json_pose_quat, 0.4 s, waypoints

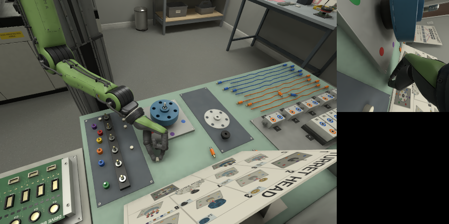R 566 -299 866, 46 -61 -65, 79 61 0, 0, tips 15 36 125, 16 58 126, 6 44 70, -10 40 62. Base. Camera 701 -514 1365, -30 60 -74, 87 49 5
{"arm": {"position": [0.566, -0.299, 0.866], "rotation": [0.377, 0.402, 0.813, -0.187], "gripper": 0.000, "thumb": [0.015, 0.036, 0.125], "index": [0.016, 0.058, 0.126], "middle": [0.006, 0.044, 0.070], "ring": [-0.010, 0.040, 0.062]}, "base": [0.000, 0.000, 0.000]}

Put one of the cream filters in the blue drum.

{"arm": {"position": [0.565, -0.297, 0.881], "rotation": [0.304, 0.464, 0.814, -0.174], "gripper": 0.001, "thumb": [0.015, 0.041, 0.123], "index": [0.017, 0.052, 0.124], "middle": [0.007, 0.044, 0.069], "ring": [-0.010, 0.041, 0.061]}}
